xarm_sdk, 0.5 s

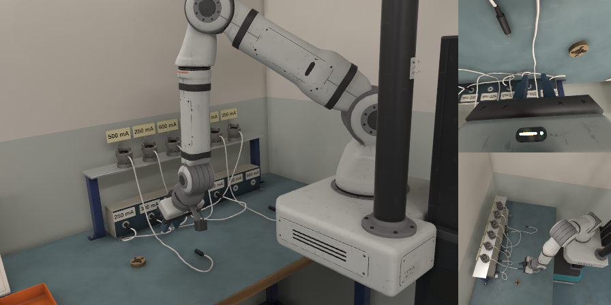R 483 275 75, 65 1 -76, -2 100 0, 26. Camera -422 754 545, 77 -59 -26, -62 -78 -6
arm.set_servo_cartesian([482.6, 274.7, 75.3, -179.9, 40.3, -178.6])
arm.set_gripper_position(203)

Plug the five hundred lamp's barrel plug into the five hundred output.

arm.set_servo_cartesian([397.2, 237.4, 65.9, -179.7, 39.1, -177.5])
